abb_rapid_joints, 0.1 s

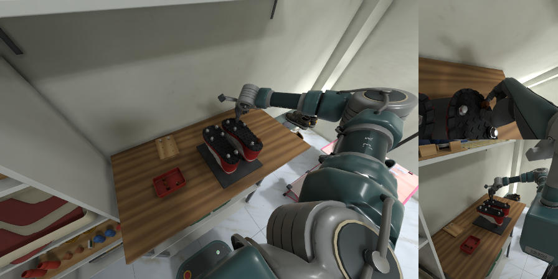R joints 105 78 -120 100 -126 60 -105, 535 -456 191, -1 0 -100, 78 -62 -1, 7, tips 17 32 124, 16 63 126, 6 45 62, -10 42 56, -22 42 51. Torso joints 720. Base. Head -30 49. Camera 119 -46 678, 57 -33 -76, -50 -87 0
MoveAbsJ [105.3,77.6,-120.0,100.0,-126.2,60.1,-105.3], vmax, fine, tool0;
g_MoveTo 7.0;
Set_thumb [16.7,31.8,124.3];
Set_index [16.0,62.8,126.2];
Set_middle [6.3,44.9,62.2];
Set_ring [-9.9,42.2,56.2];
Set_little [-21.8,41.6,51.0];
Set_torso [719.6];
Set_base [0.0,0.0,0.0];
Set_head [-30.1,49.0];

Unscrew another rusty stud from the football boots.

MoveAbsJ [104.1,69.2,-120.1,96.9,-125.1,77.7,-77.4], vmax, fine, tool0;
g_MoveTo 13.2;
Set_thumb [15.7,26.8,124.3];
Set_index [15.0,68.8,125.2];
Set_middle [6.3,43.9,66.2];
Set_ring [-9.9,41.2,58.2];
Set_little [-21.8,41.6,53.0];
